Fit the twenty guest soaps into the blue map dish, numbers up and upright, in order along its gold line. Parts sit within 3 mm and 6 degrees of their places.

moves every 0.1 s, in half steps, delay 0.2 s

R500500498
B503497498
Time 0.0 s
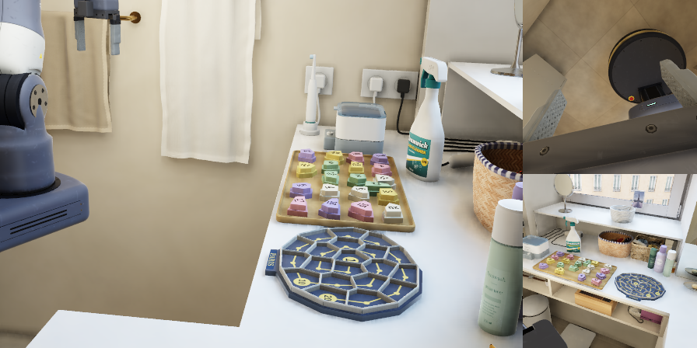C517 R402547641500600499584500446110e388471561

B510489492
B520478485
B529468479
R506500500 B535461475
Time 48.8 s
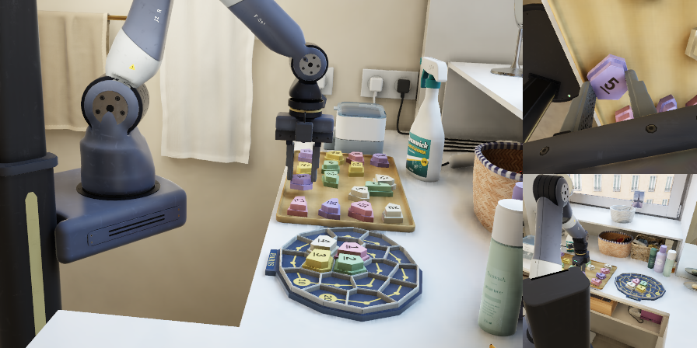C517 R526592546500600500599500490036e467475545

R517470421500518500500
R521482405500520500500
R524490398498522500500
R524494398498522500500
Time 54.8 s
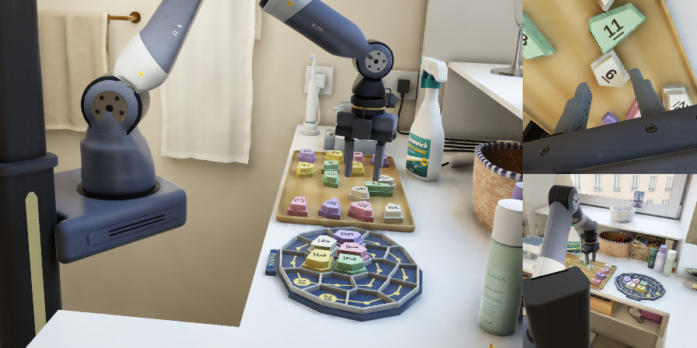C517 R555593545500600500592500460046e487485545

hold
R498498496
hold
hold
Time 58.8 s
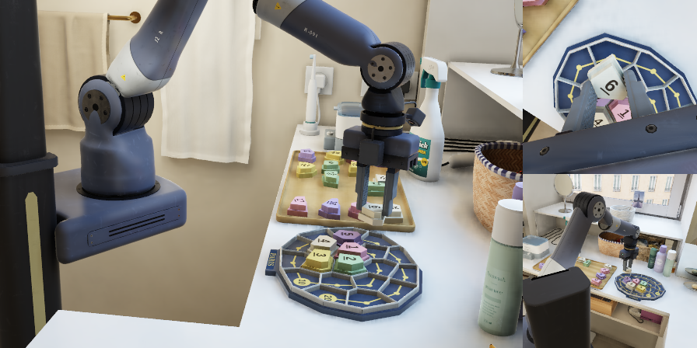C517 R551590480499600500583501444034e486490517

R498508482
hold
hold
hold
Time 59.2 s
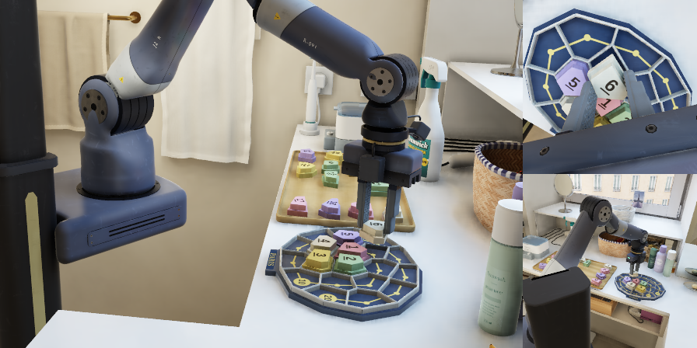C517 R550592476500600500582500443034e487492513

hold
hold
R498498502
hold
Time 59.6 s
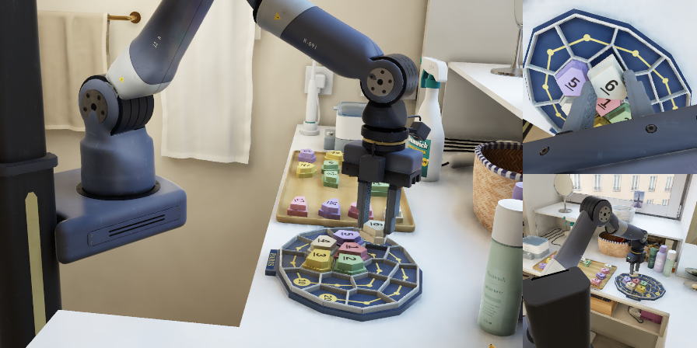C517 R550592476500600500582500443034e487492513

R500498502
R500498502
hold
R498500502
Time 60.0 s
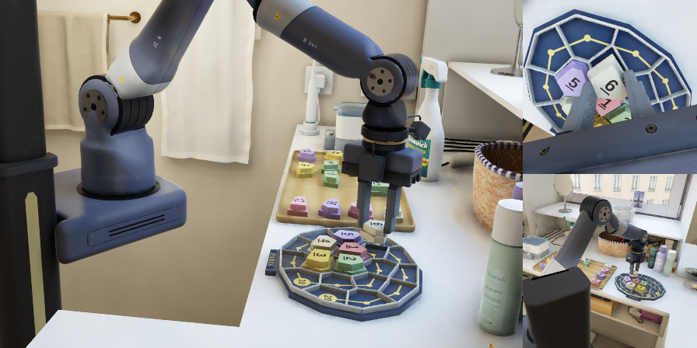C517 R550592476500600500582500443034e487492513

R498512502
R498526502
R498528502
R500522502
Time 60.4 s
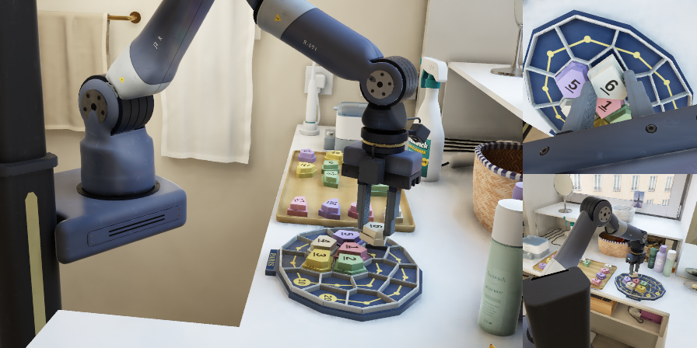C517 R550595477500600500582500443034e488493513

R498516500
R498512500
R498508502
R500504502500500500510
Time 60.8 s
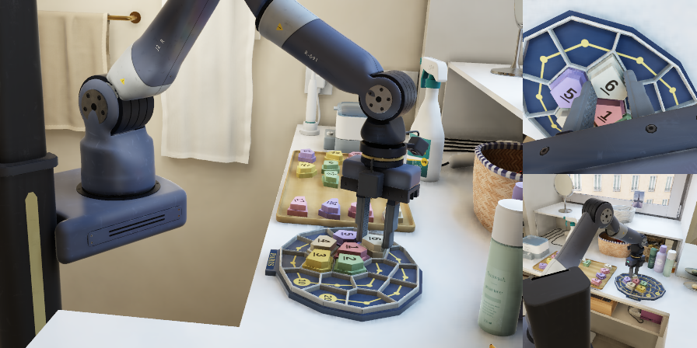C517 R550599476500600500582500443034e489494512

R500502502500500500504
hold
R498498500
R498498500
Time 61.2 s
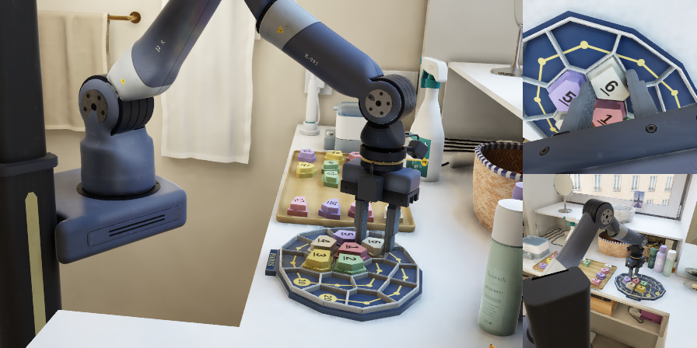C517 R551600477500600500582500443038e490495512

hold
hold
hold
hold
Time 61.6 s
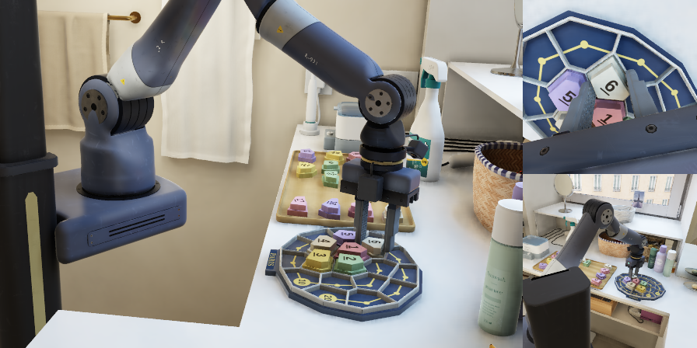C517 R550600477500600500582500443038e490495512

R498478500
R499458506500502500519
R496456531500508500500
R493468561500516500500
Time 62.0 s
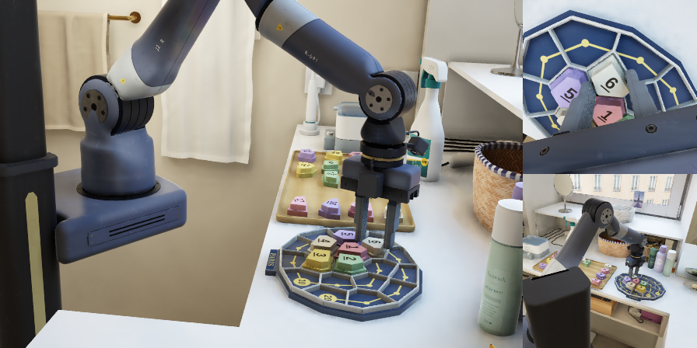C517 R550594478500600500581500442046e488493513

R499474587500522500500
R504480598500524500500
R509486608500526500500
R513490607500526500500
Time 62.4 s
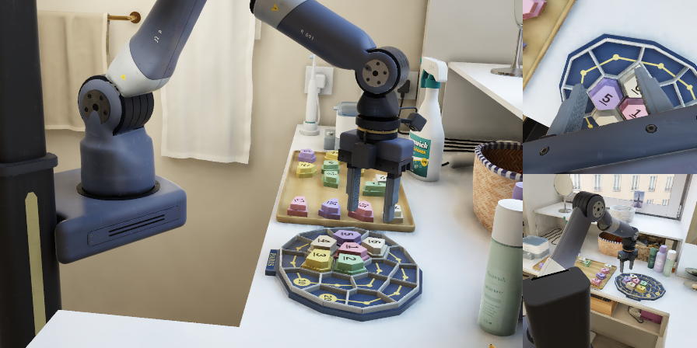C517 R550589496500600500571500429057e485487523

R515492607502526500500
R515494605502526500500
R517494607502528500500
R519496606502528500500
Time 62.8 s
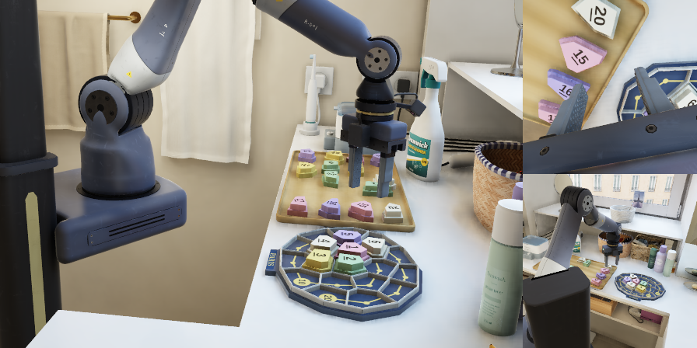C517 R554588520500600500555500416057e484484533

R519496604502526500500
R519498606500526500500
R521500606500526500500
R521500606502526500500
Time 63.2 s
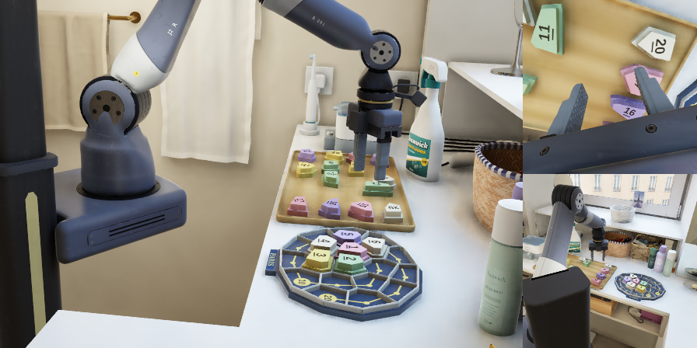C517 R558587543500600499537499407057e486484543

R523500604502526500500
R523502604502526500500
R523504604502526500500
R525504604502528500500
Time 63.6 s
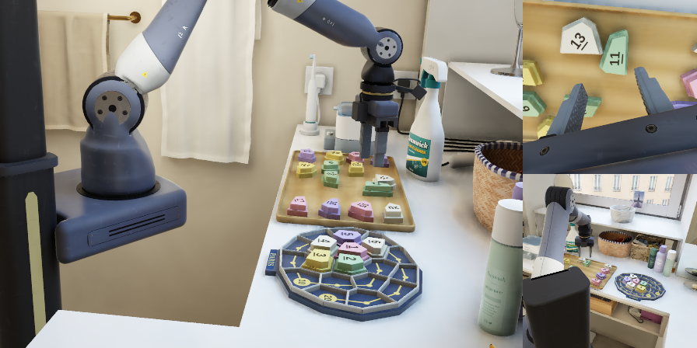C517 R563588565500600500518500402057e490488552

R527504602500526500500
R527506602500526500500
R529508601502526500500
R530508597502526498500
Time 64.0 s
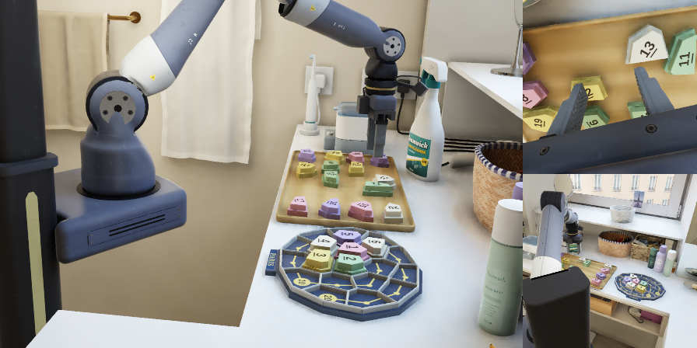C517 R569589588499600499498499400057e496495563

R530510593502526498500
R529512585502526500500
R523512560500522500500
R517508536500516500500
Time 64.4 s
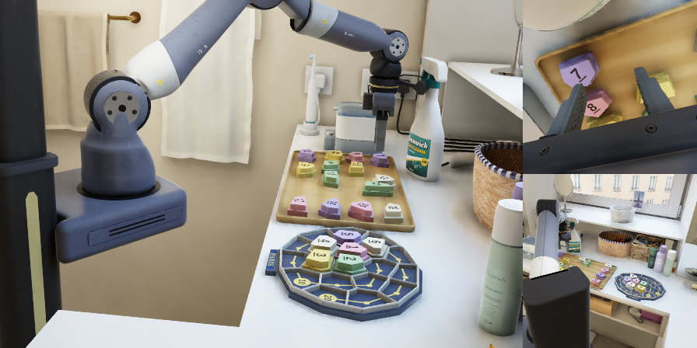C517 R576592608500600500479500402057e502506574

R508502517
R502500504502502498500
hold
R498498498
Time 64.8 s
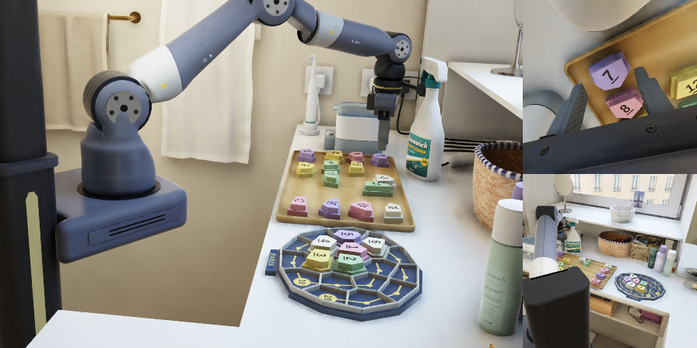C517 R578593611500600500473500404057e504510577

hold
hold
hold
R500498496
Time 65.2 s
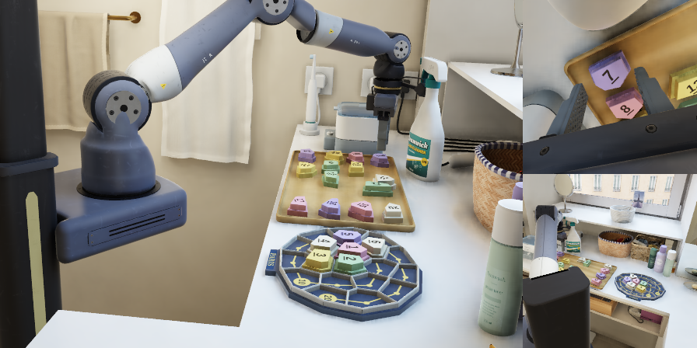C517 R578593611500600500474500404057e504510577

hold
R498498496
hold
hold
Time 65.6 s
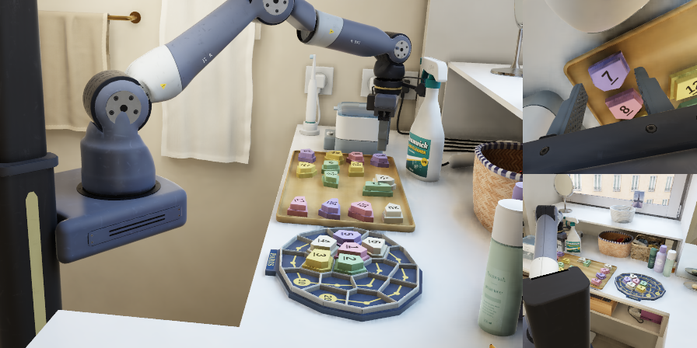C517 R578593611500600500474500404057e504510577

R500516500
R500534500
R498536500
R498524498
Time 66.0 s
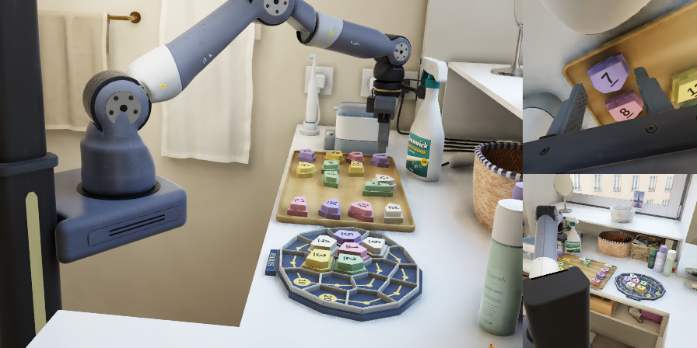C517 R578596611500600500474500404057e505511577

R498512498
hold
hold
R498498498500500500485
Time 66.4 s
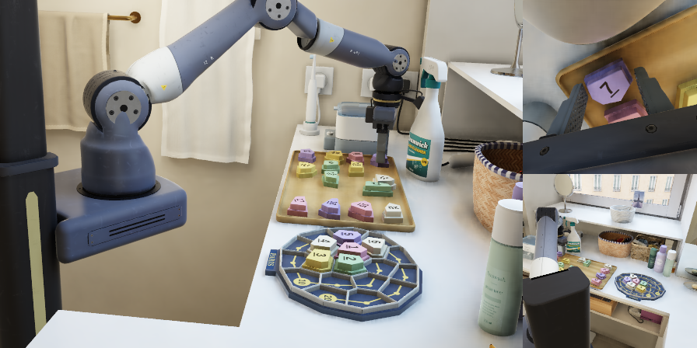C517 R578600611500600500474500404057e506513577

hold
hold
hold
R500498500500500500495
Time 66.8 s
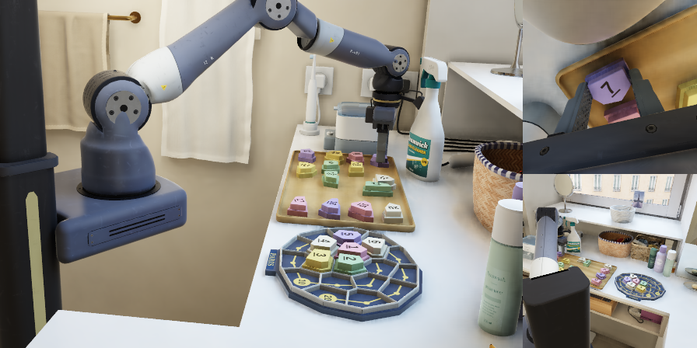C517 R578600611500600500474500404045e506513577

hold
R498498498
hold
hold
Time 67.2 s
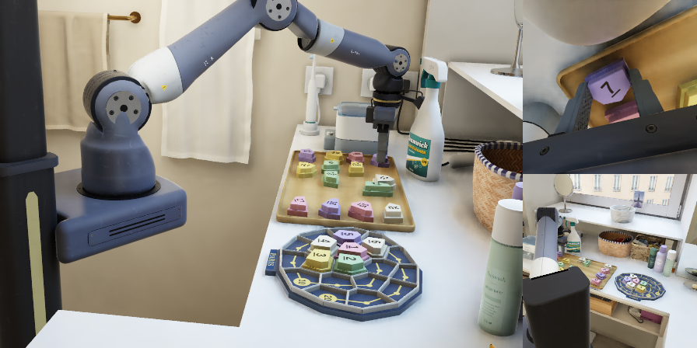C517 R578600611500600500474500404044e506513577

R500486500
R500472500
R498460498
R495458495
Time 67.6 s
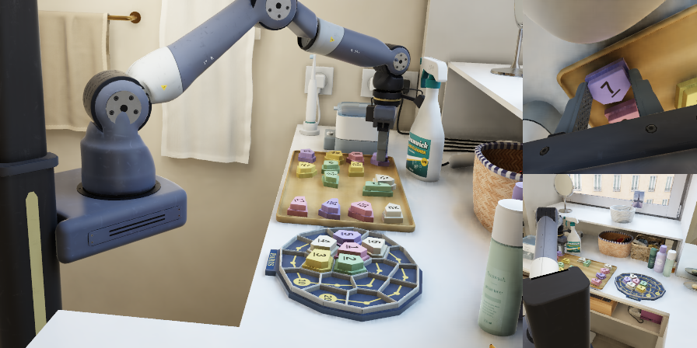C517 R578597611500600500474500404044e505512577

R484462472500504500500
R473470443500506500500
R466476418500506500500
R466482403500508502500
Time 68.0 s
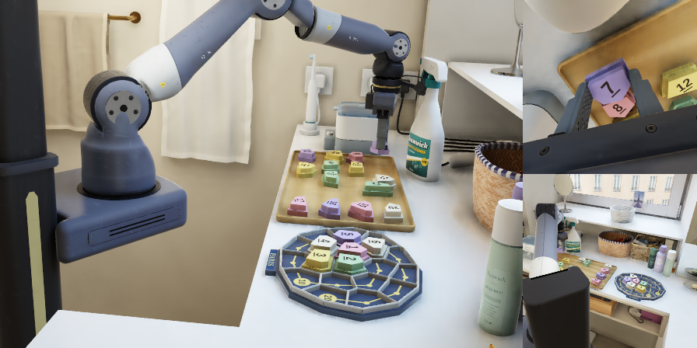C517 R574589602501600500471500404044e501504573

R469486395500508502500
R471488395500508500500
R473490395498508500500
R474492390498510500500
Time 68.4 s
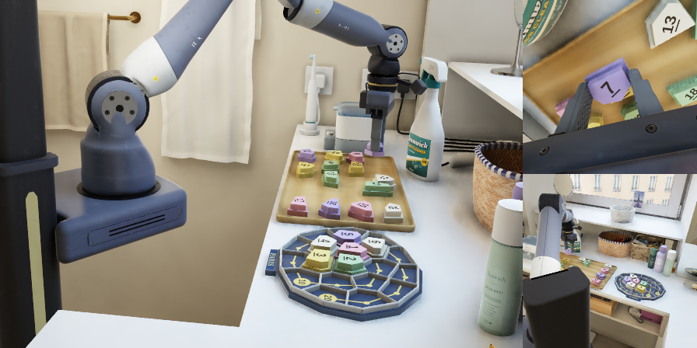C517 R568587583500600501466501406044e495493562

R475494392500508500500
R475496394500508500500
R477496394498508500500
R479498394498508500500
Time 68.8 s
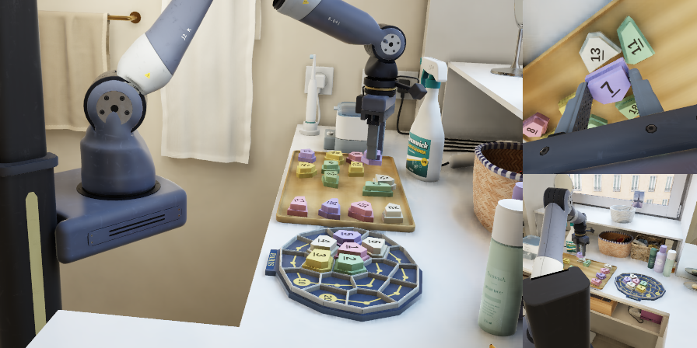C517 R563586560500600501460501408044e490487551

R479498392500508500500
R479500392500510500500
R481498392498510500500
R481500394498508500500
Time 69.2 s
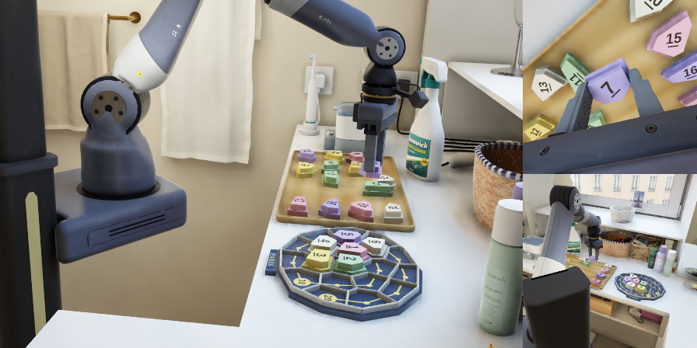C517 R558586533500600501453501412044e486485541

R483502393498508500500
R483502393500508500500
R483502391500508500500
R485504393498508500500
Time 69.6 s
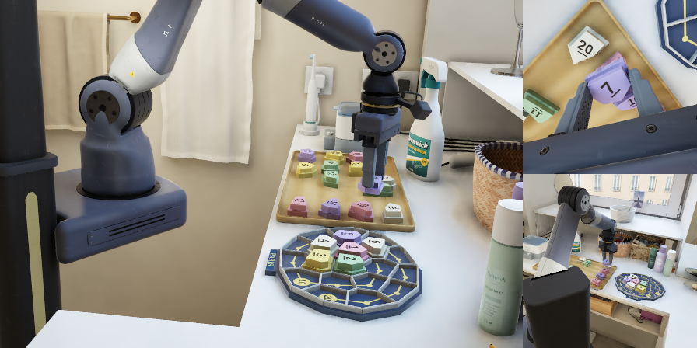C517 R555587513500600500448500414044e485485531

R485506393498508500500
R487506395500508500500
R487508391500508500500
R489510393498508500500
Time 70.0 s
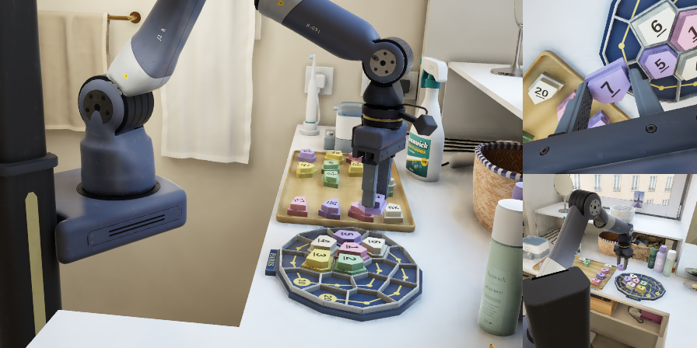C517 R552588486500600501443501418044e486488520

R492512398498510500500
R497512410498508500500
R500510434498506500500
R501508456500506498500
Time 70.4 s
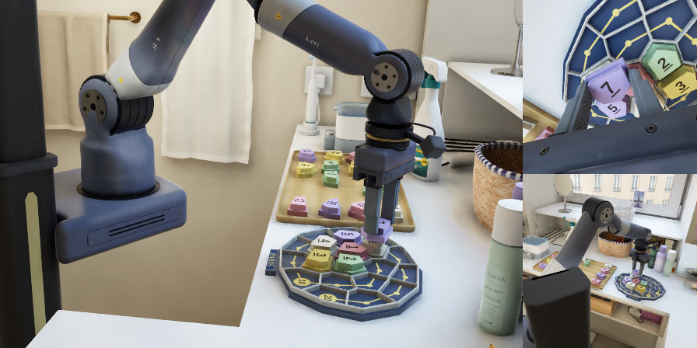C517 R551590467500600500438500421044e488495509

R502504480
hold
R498498502498500500500
hold
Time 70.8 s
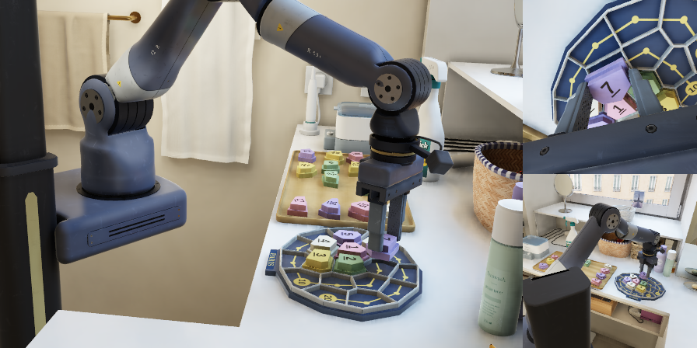C517 R551592461500600500436501423044e489498505

hold
R500498502
hold
R500498504
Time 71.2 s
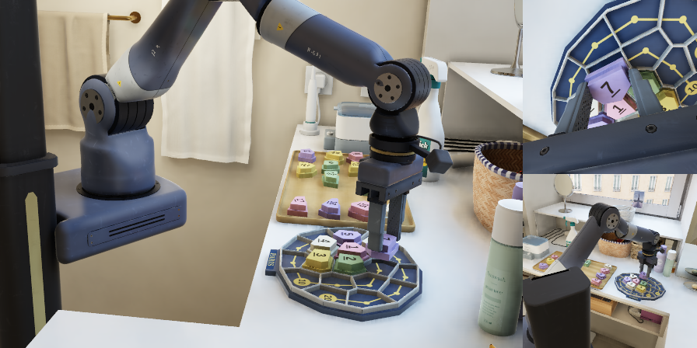C517 R551592461500600500436500423044e489498506

hold
R500498504
hold
hold
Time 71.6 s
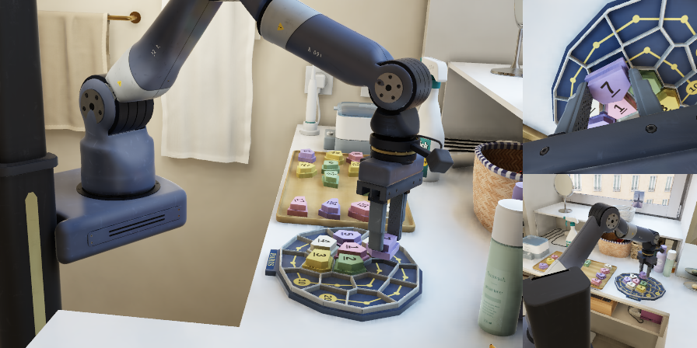C517 R551592462500600500436500423044e489498506

hold
R496514502
R496528502
R498528502
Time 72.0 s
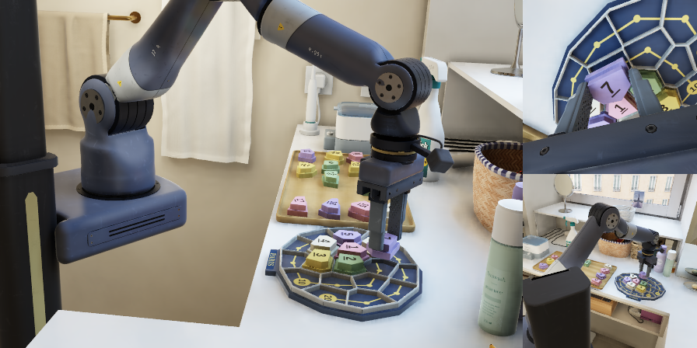C517 R551593462500600500436500423044e489498506

R498520502
R498514502
R498512502
R498508500
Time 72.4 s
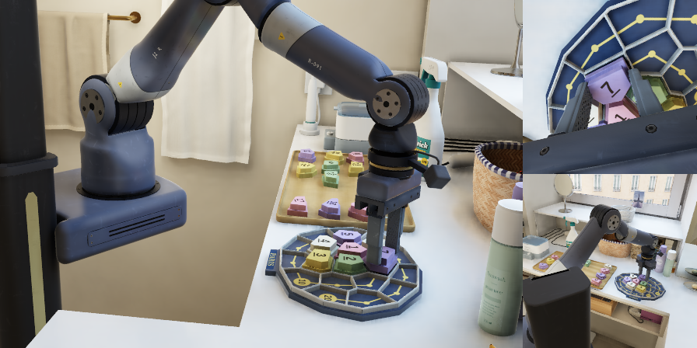C517 R551598462500600500436500423044e490500505

R498504500500500500510
R498500502500500500507
R500500502
hold
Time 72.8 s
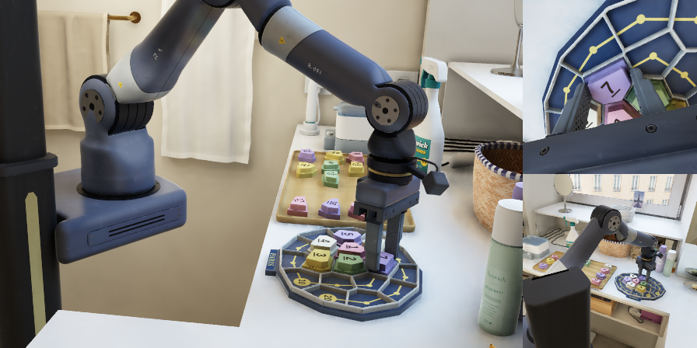C517 R551599462500600500436500423051e491500505

hold
hold
hold
hold
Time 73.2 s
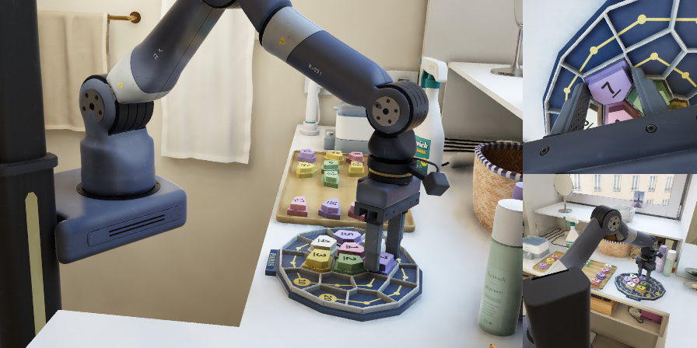C517 R551600462500600500436500423051e491500505

R498498500
R496498500
hold
hold
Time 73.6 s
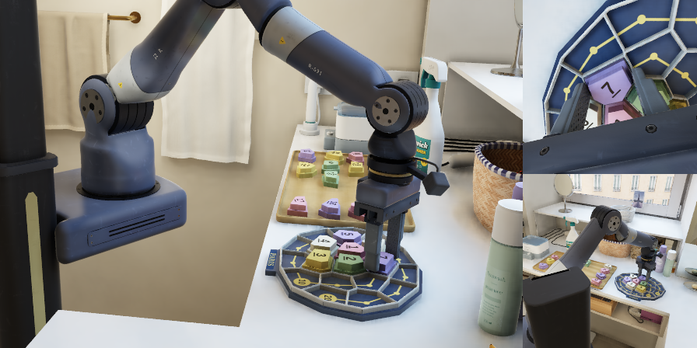C517 R551600462500600500436500423051e491500505

hold
R500476502
R501458506500500500504
R502456532500496500500
